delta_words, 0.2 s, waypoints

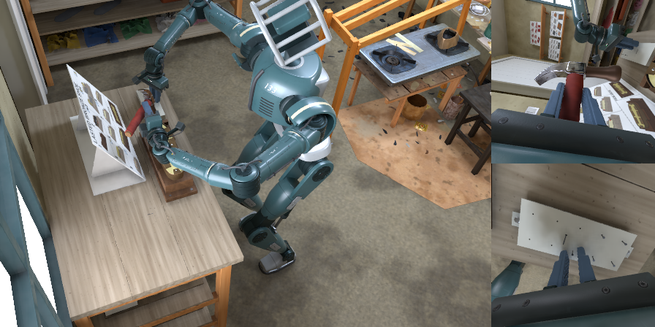R -281 1436 1530, -4 100 -2, -80 -2 60, 16. L -263 1212 1234, -39 0 92, -5 100 -2, 29. Base. Camera 1476, 5 77 64, 100 -7 0

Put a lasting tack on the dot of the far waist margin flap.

R right 0 tipaway 0 close 14 L right 8 near 13 tipaway 1 tipleft 1 close 29 B500500500
